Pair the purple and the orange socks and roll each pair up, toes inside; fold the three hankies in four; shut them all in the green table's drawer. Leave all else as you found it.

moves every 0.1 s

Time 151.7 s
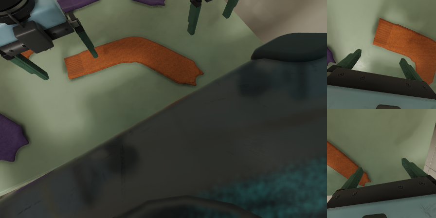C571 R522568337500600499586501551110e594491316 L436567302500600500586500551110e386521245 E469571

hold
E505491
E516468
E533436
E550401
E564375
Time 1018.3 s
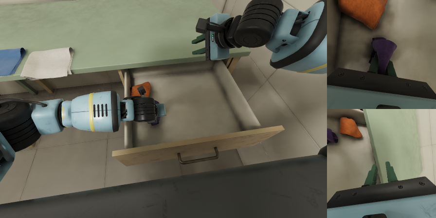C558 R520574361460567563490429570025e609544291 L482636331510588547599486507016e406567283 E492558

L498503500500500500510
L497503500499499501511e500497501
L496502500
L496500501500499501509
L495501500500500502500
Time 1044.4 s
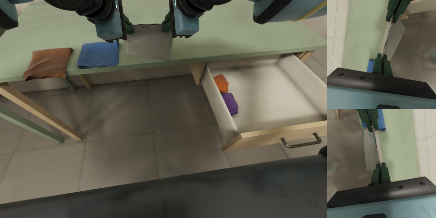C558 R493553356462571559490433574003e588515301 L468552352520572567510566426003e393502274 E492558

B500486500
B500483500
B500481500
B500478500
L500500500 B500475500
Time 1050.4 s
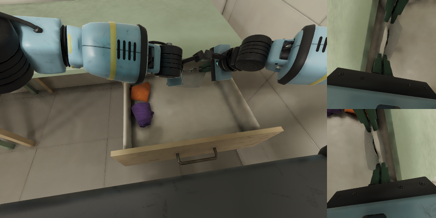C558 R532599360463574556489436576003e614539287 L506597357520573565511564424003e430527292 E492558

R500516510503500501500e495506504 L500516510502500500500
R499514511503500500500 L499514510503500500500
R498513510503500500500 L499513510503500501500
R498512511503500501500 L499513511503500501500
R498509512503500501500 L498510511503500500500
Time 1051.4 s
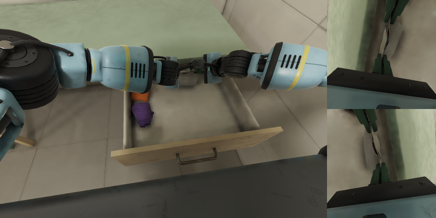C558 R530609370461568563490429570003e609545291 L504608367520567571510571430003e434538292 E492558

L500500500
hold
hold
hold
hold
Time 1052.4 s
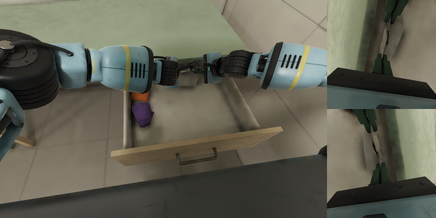C558 R530609370461568563490429570003e609545291 L504608367520567571510571430003e434538292 E492558

R501505495 L501504494
R503509490501500501500 L502507488501500501500
R503510487502500501500 L503509486
R502509487 L503509487
R502510487 L502510488
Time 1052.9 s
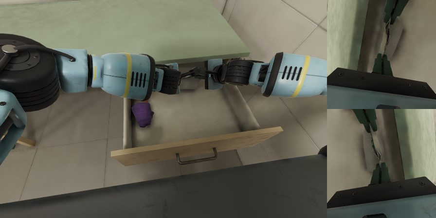C558 R531612366461566564490428569003e611549289 L505611362519567572510572431003e433540292 E492558

R502510488 L501510488e500503500
R502509488 L501510488e500503500
R502509489 L502509488e500504500
R501509489 L502509489e500505500
R501510489 L501509489e500506500
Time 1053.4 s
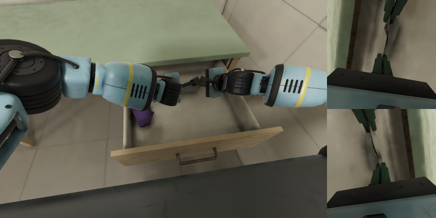C558 R532618359461567564490428569003e614552285 L506616355519567572510572431003e433542292 E492558

R502510489 L501510489e499505499
R502511489499500500500 L502511489499500500500
R502512490 L502512489
R501512490498501500500 L501512489498500500500
R501512490 L501512489
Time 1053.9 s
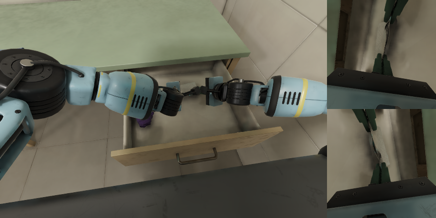C558 R533624353461568563490429570003e615556283 L507622349519568571510571430003e433545292 E492558

R501512490498500500500 L501512490498500499500
R501508494 L501508494
hold
R500500500
hold
L501500500
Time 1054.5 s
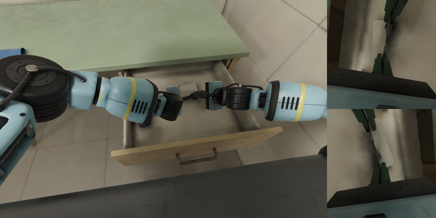C558 R534627350461569562490431571003e616557282 L508626347520569570510569429003e433548292 E492558

R500502498 L501502498
R500504497499500499500 L501504497499500500500
R501504496 L500505496
R500504496 L500505496499500500500
R501505496499500500500 L500505496499500500500
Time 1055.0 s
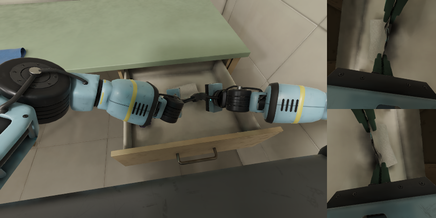C558 R534629348462570561490431572003e616558282 L508628345520570569510568428003e433549291 E492558

R500505497 L501504497
R501505497499500500500 L501504496499500500500
R500504496499500500500 L500505496
R501504496498500499500 L500505496499500500500
R501505496 L500505497498500500500
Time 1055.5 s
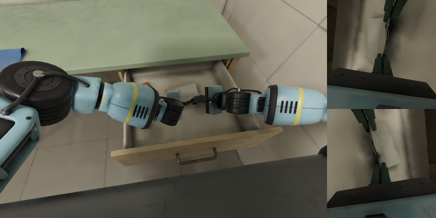C558 R534631347462571559489433573003e616559282 L508630343520571568510567427003e433551291 E492558

R500505497 L501505496
R500505496499500500500 L501505496e503500500
R500504496 L501505496499500500500
R501505496499500500500 L501504497
R501505497498500500500 L501505496498500499500
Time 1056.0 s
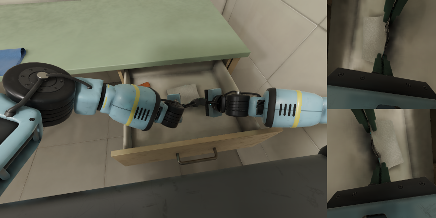C558 R534634345462572558489434574003e616560281 L508632341520572566510566425003e434551291 E492558

R501505497 L501505496498500499500
R500505496498500499500 L500505496498500500500
R500506496498500499500 L500505497498500500500
R500505496498500500500 L501505497498500500500
R501505496498500500500 L501505496498500500500
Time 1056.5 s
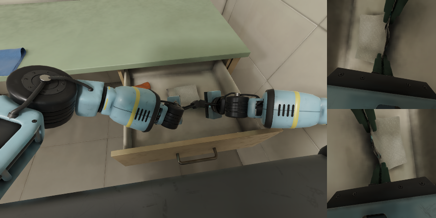C558 R534637343463574556489437577003e616560281 L509635339520574564511563423003e434553291 E492558

R501504497498500500500 L501504496498500500500
R501503498 L500503498
L500502499
hold
hold
R500503499499500500510 L500500500499500499510
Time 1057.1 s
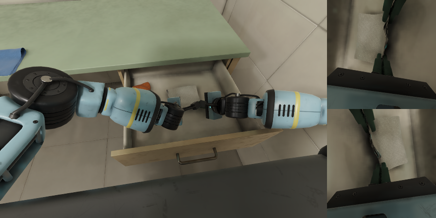C558 R535637342463575555489437577003e616560281 L509636338520575563511562423004e434553291 E492558

R501502498498500499500 L500499500
R500500498e499494504 L500497500
R500497499499499500507 L500496499500500500506
R500497499 L499496499
R501496498 L500496499
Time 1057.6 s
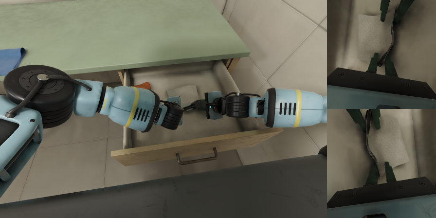C558 R535637341463576553488439578020e616558282 L509635338521575562511561422020e433552291 E492558

R501496497 L500496497
R501496496 L501495496
R501496494 L501495495
R501495493500500500503 L501495494499500500503
R501494493 L501494493
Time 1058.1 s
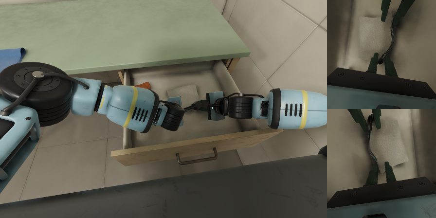C558 R535634339463576553488439578020e618557280 L509632335521576562511561422023e433551291 E492558

R501493494 L501493493
R500492495 L501493494
R500491496500500500504 L500491496500500500505e499492501
R500487497499500500500 L499487498e499488502
R498483498498500500504 L498483499499500500504e497486502
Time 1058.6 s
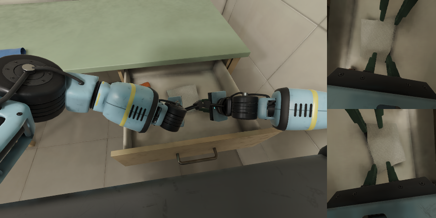C558 R536629336463576553488439579027e620555279 L509627333521576562511561422028e432547292 E492558

R497478499 L497478499e492483501
R496473499499500499504 L496473499498500500503e492479501
R496469499498500499500 L495470499e492476501
R496470498 L496470498499500500500
R497480499499500500500 L497479499
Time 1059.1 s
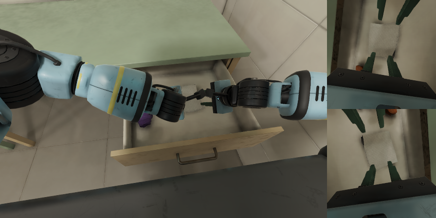C558 R533614335463578551488442580035e621547279 L507613332521577560512559420035e427536292 E492558

hold
L500500500499500500500
hold
hold
R492482504501500500495 L491484504501500500495
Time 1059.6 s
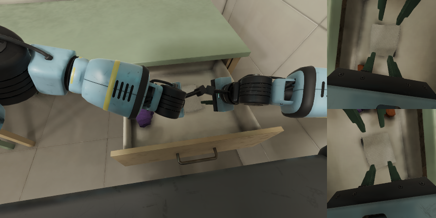C558 R533613335463578551488442581035e621547279 L507611332521578559512558420035e427534292 E492558

R485465508502500500490 L482468508502500500490
R480459510502500500500e489483514 L476461510502500500500e476470494
R479462510502500501495e487483515 L475464510502500500495e476471493
R477465511502501501500 L475467511
R476471510502501500495 L474472511502500501495
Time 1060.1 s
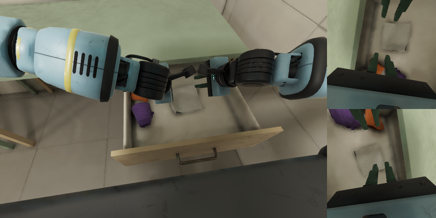C558 R524596340462576553489439579020e615540286 L497595336521576562512561421020e414522289 E492558

R474473511503500500500 L472473512503500501500
R472474512504500501495 L471475511503500500495
R470477512504500501500 L469477512504500500500
R468478512504500501497 L467478513504500501500e474488486
R466480513504500501500e470490519 L466481513504500501500e474488485
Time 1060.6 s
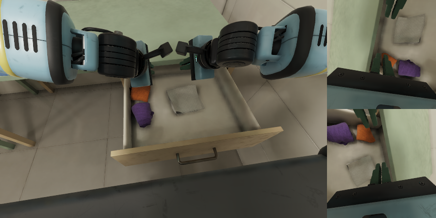C558 R507581347462572558489434575005e603535296 L479580343520572566511566425009e400514282 E492558

R464481513504500501495e468490518 L465482513504500501491e474490484
R463484512504500500500e466493517 L463485513504500501500e475494484
R464488511504500500500e467496515 L465488513504500500500e477498485
R477493507 L478493508
R492497503 L492498503
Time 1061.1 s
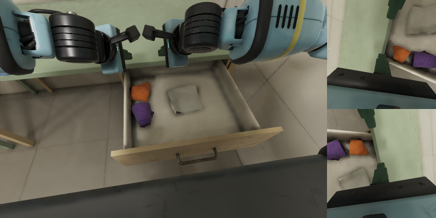C558 R490573353462568562490430570000e587532304 L462572349520568571510571430000e388511274 E492558

R501500501501500501500
hold
hold
hold
L500500500 B500501500
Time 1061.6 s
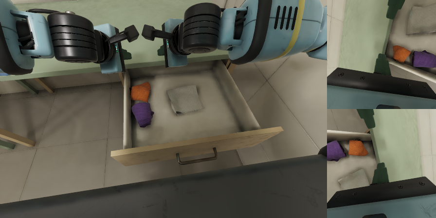C558 R490573353461567563490429570000e586532304 L462572349520568571510571430000e387511274 E492558

B500503500
B500505500
B500508500
B500511500
B500513500
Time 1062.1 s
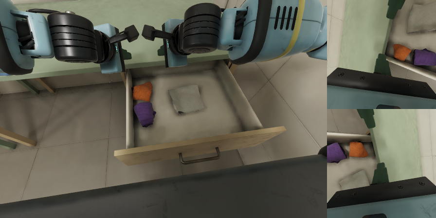C558 R490573353461567563490429570000e586532304 L462572349520568571510571430000e387511274 E492558

B500515500
B500517500
B500519500
B500521500
B500523500
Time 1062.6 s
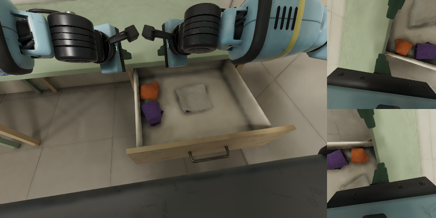C558 R490573353461567563490429570000e586532304 L462572349520568571510571430000e387511274 E492558

B500525500
B500527500
B500529500
B500530501
B500531501
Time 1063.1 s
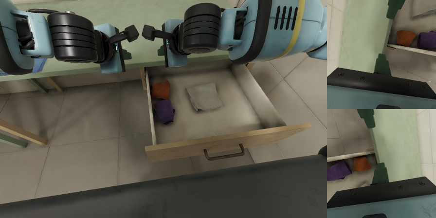C558 R490573353461567563490429570000e586532304 L462572349520568571510571430000e387511274 E492558

B500533500
B500535500
B500536500
B500537500
B500538500
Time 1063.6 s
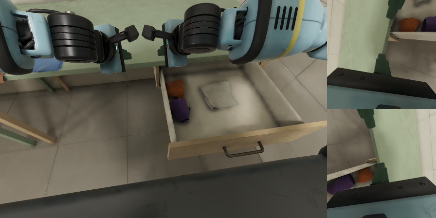C558 R490573353461567563490429570000e586532304 L462572349520568571510571430000e387511274 E492558

B500539500
B500539500
B500540500
B500540500
B500541501
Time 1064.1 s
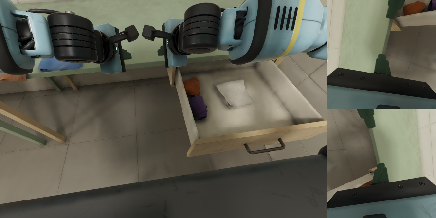C558 R490573353461567563490429570000e584532304 L462572349520568571510571430000e385511274 E492558

B500541501
B500541500
B500541500
B500540500
B500540500
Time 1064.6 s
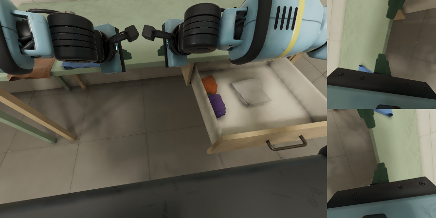C558 R490573353461567563490429570000e586532304 L462572349520568571510571430000e387511274 E492558

B500539500
B500539500
B500538500
B500537500
B500537501
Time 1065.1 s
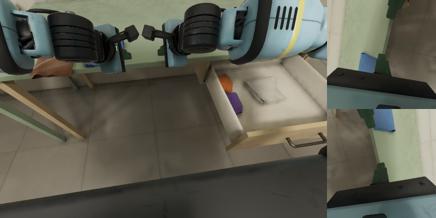C558 R490573353461567563490429570000e586532304 L462572349520568571510571430000e387511274 E492558

B500535501
B500534500
B500532500
B500531500
B500529500
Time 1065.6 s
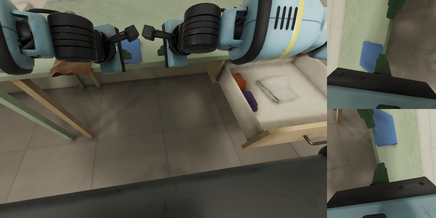C558 R490573353461567563490429570000e586532304 L462572349520568571510571430000e387511274 E492558

B500528500
B500526500
B500524500
B500522500
B500521500
